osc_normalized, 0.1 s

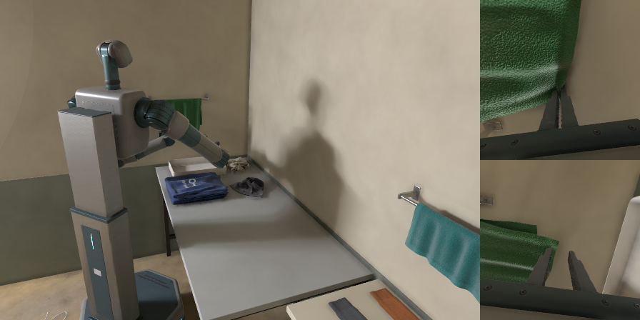R 809 39 237, 70 72 -1, -1 -1 -100, 37. L 735 292 306, 69 72 8, 5 6 -100, 6. Base. Camera -1003 -1126 900, 85 39 -36, 43 -90 2

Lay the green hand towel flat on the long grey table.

[0.015, 0.020, 0.031, 0.000, 0.000, 0.000, 0.42, 0.000, 0.000, 0.000, 0.000, 0.000, 0.000, 0.89, 0.000, 0.000, 0.000]
